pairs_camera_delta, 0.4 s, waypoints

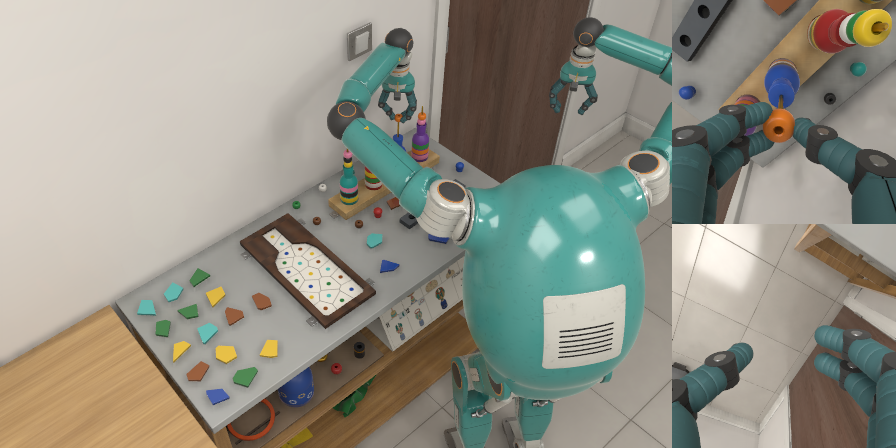R 648 -323 1931, 4 70 72, -94 -22 26, 45, tips 0 -32 145, 12 30 146, -12 31 146. L 174 -308 1973, 5 70 71, -99 -7 13, 12, tips 0 14 145, 12 -16 146, -12 -14 146. Base. Camera 1434, -4 -70 -71

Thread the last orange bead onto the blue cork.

R: position x=+0 y=+0 z=+0 grip=+1 thumb thumb_x=+0 thumb_y=+0 thumb_z=+0 index index_x=+0 index_y=+0 index_z=+0 middle middle_x=+0 middle_y=+0 middle_z=+0 | L: position x=+1 y=+24 z=+25 grip=-12 thumb thumb_x=+0 thumb_y=-12 thumb_z=-5 index index_x=+0 index_y=+11 index_z=-4 middle middle_x=+0 middle_y=+8 middle_z=-4 | base forward=+0 left=+0 turn_left=+0.0
